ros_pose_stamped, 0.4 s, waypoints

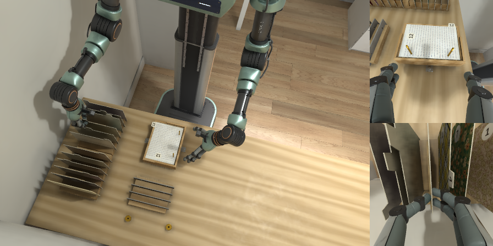R 479 -317 138, -4 0 -100, 100 9 -4, 0, tips 0 -9 145, 12 7 146, -12 7 146. L 404 147 81, 6 -61 -79, -100 -9 0, 126, tips 0 75 145, 12 -74 147, -12 -74 147. Base. Camera 854 205 1245, -42 -9 -90, -32 95 5
right_pose: {position: {x: 0.4788, y: -0.3167, z: 0.1380}, orientation: {x: -0.674, y: -0.738, z: 0.014, w: 0.015}}
right_gripper: {position: 0.0000}
right_thumb: {thumb_x: 0.0000, thumb_y: -0.0089, thumb_z: 0.1446}
right_index: {index_x: 0.0115, index_y: 0.0071, index_z: 0.1463}
right_middle: {middle_x: -0.0115, middle_y: 0.0071, middle_z: 0.1462}
left_pose: {position: {x: 0.4042, y: 0.1474, z: 0.0811}, orientation: {x: 0.698, y: -0.637, z: 0.241, w: 0.220}}
left_gripper: {position: 0.1261}
left_thumb: {thumb_x: 0.0000, thumb_y: 0.0751, thumb_z: 0.1454}
left_index: {index_x: 0.0115, index_y: -0.0741, index_z: 0.1465}
left_middle: {middle_x: -0.0115, middle_y: -0.0741, middle_z: 0.1465}
base: {forward: 0.0000, left: 0.0000, turn_left: 0.000}

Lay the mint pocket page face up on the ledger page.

right_pose: {position: {x: 0.4791, y: -0.3049, z: 0.1678}, orientation: {x: -0.677, y: -0.735, z: 0.000, w: 0.033}}
right_gripper: {position: 0.0006}
right_thumb: {thumb_x: 0.0000, thumb_y: 0.0132, thumb_z: 0.1315}
right_index: {index_x: 0.0115, index_y: -0.0099, index_z: 0.1373}
right_middle: {middle_x: -0.0115, middle_y: -0.0099, middle_z: 0.1372}
left_pose: {position: {x: 0.4042, y: 0.1475, z: 0.0810}, orientation: {x: 0.698, y: -0.637, z: 0.241, w: 0.220}}
